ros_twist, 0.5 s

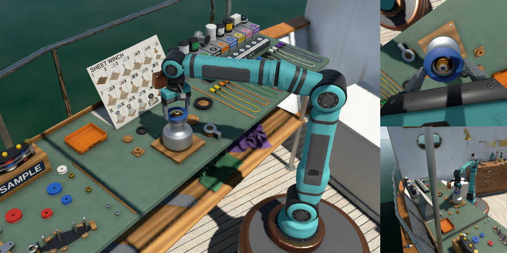R 487 371 183, 0 0 -100, 2 100 0, 90. Base. Camera -597 1037 1168, 64 -43 -64, -56 -83 0

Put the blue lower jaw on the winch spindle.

twist: {linear: {x: 0.000, y: -0.002, z: -0.041}, angular: {x: 0.00, y: 0.00, z: 0.00}}
gripper: {position: 0.080}
cmd_vel: {linear: {x: 0.000, y: 0.000}, angular: {z: 0.000}}
